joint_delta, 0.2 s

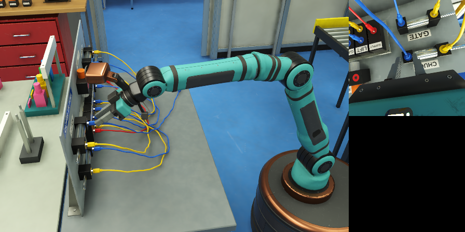R joints -25 22 67 -13 37 16, 975 389 1101, 79 22 -58, -27 96 0, 30. Camera 617 1256 1803, 9 -79 -61, -99 -11 0

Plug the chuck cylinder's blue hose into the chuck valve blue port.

R497461538461509548500
